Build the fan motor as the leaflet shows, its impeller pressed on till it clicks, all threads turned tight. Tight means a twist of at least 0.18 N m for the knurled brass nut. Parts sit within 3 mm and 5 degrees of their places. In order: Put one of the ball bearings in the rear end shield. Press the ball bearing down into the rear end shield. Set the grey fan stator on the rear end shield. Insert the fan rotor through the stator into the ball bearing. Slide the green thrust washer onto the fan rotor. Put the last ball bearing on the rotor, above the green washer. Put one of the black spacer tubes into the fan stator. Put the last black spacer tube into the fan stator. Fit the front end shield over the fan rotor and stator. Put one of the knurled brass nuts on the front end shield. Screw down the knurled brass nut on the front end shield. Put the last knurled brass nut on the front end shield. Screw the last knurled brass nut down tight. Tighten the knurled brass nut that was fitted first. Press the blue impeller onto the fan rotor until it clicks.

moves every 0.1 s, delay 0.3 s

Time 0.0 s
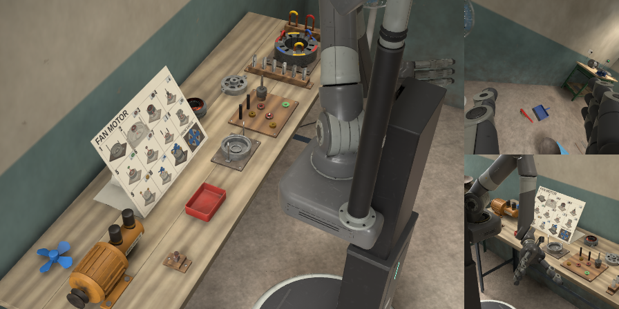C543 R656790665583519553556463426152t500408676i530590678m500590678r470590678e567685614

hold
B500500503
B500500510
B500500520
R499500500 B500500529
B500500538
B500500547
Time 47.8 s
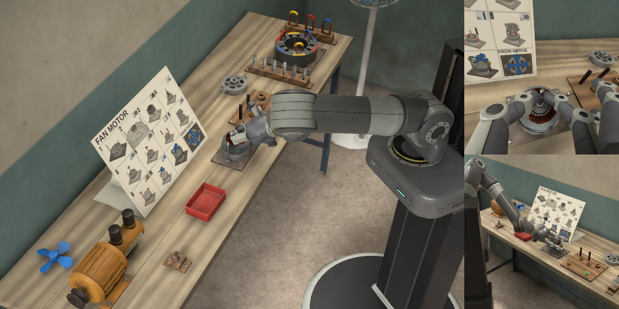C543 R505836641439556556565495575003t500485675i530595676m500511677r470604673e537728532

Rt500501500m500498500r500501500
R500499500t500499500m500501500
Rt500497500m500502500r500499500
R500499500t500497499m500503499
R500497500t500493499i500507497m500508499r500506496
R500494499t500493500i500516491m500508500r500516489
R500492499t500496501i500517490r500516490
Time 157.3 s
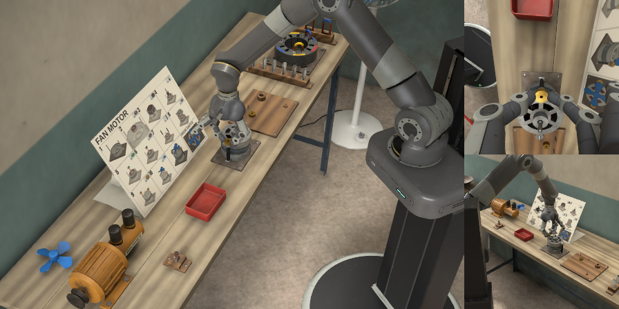C543 R497833628500600500416500554019t500477675i530612667m500520678r470614666e567697611

R501500500500554500500i500498501r500496502e492498485
R500500500500554500500i500496502r500500499
R500499500500554500500i500495503
R500500499500554500500
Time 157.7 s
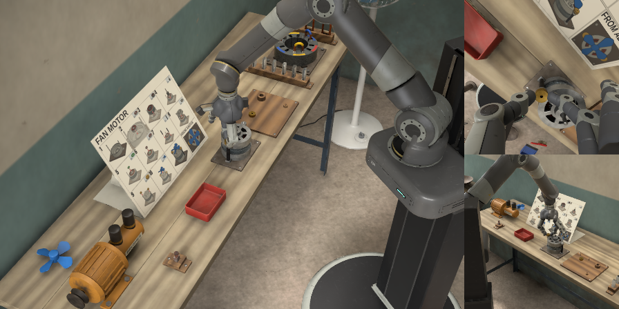C543 R497833628500600500483500599019t500477675i530608670m500520678r470607671e563695603

R500500499501554500500i500495502m500483493e491500482
R500500500501554499500
R500500500500555500500
R500500500500555500500i500495502
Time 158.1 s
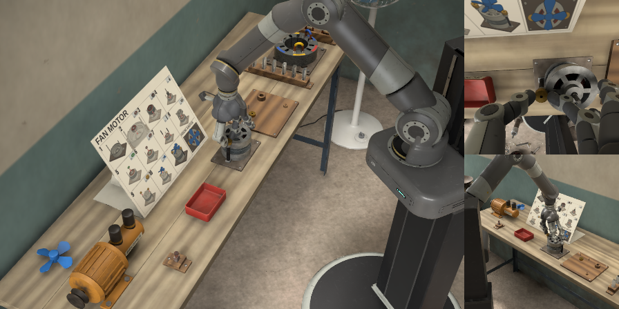C543 R497833628500600500569501572019t500477675i530603673m500520678r470601675e559695594

R500499500500550500500
R500499500500531500500e495501490
hold
hold
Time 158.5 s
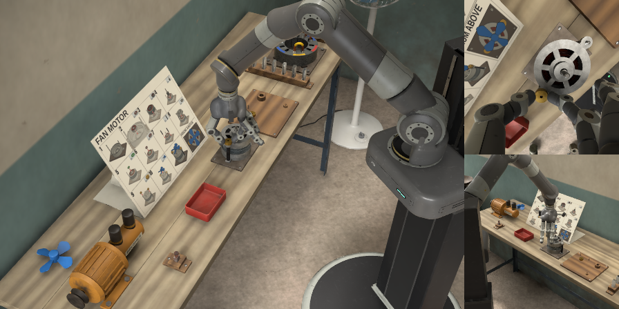C543 R497833628500600500600500497019t500477675i530598675m500520678r470601674e554696585

hold
Rt500505498m500491497r500504498
Rt500499500m500499500r500501500
Rt500498500m500501500
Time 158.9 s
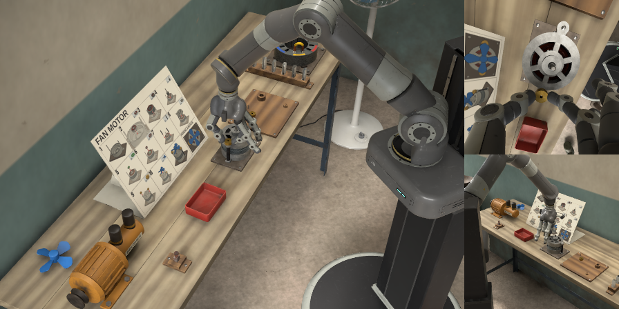C543 R497833628499600500598500479019t500477675i530595676m500520678r470601674e554696585

R500500500500497499500t500497500m500503500
R500500500500479499500t500497500
R500500500500460500500i500502499m500503500r500503498
R501500500500451501500t500499500i500505497r500506497e511496519
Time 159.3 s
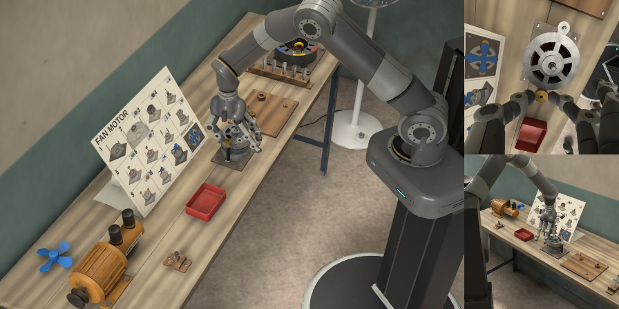C543 R497833628500600500598500480022t500476676i530595676m500521679r470602674e554696585

R501500500500449500500i500508496r500508495
R500500500500450500500i500517490r500515490
R499500499500450500500i500519489r500511493
R500500500500450500500i500518488r500510493e510500519
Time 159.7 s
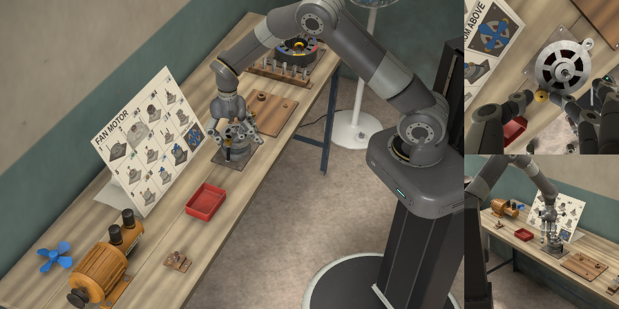C543 R497833628500600500592500539028t500473676i530598674m500524679r470602674e557695591

R501500500500450500500i500512491r500507494
R501500501499451500500i500506495r500507494
R500500500499451500500i500505496r500508493
R500500500500450500500
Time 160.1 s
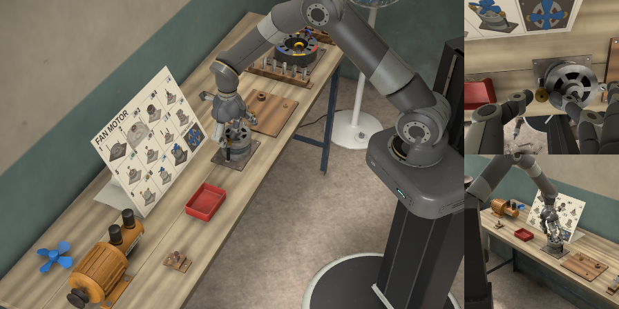C543 R497833628500600501547499588028t500473676i530618663m500525679r470614666e560695597

R500500499500450500500r500509492e509503517
R500500499500450500500r500505496
R500500501500450500500i500503498r500504496
R500500500500451500500r500502498
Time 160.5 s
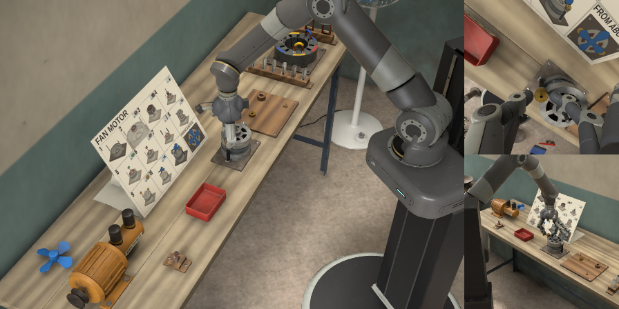C543 R497833629500600500473500596028t500473676i530623659m500525679r470620661e564695604

R500500500499454500500t500504500m500495499
R501500500499471500500i500501499m500494499
R500500500500489500500t500505500
Rt500501500m500498499
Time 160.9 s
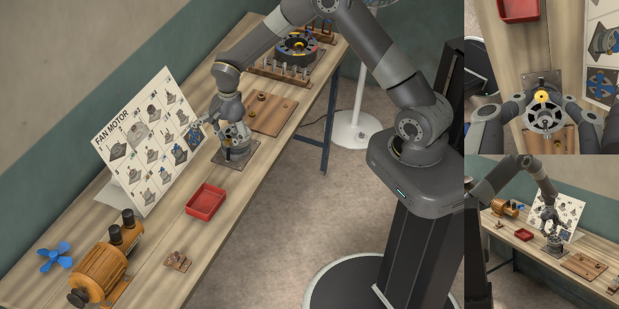C543 R497833628500600500410500543028t500473676i530624657m500525679r470624657e568697612

R500499499500505500500t500504498i500496504m500492497r500496503e501501501
R500499500500523500500t500508497i500493506m500485495r500493506e498499496
R500500500500541500500t500510496i500493506m500483493r500493506
R500499500500549500500t500510497i500492506m500482494r500492506
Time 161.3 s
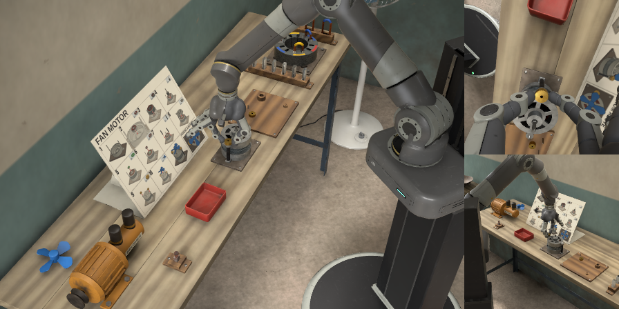C543 R497833628500600500403500526022t500476676i530625657m500522678r470625657e569697613

R501499500500551500500i500492506r500492506
R501500500500550500500i500492506r500492506e492496486
R500499499500550500500i500492505r500492505
R500499500500550500500i500492505r500492505
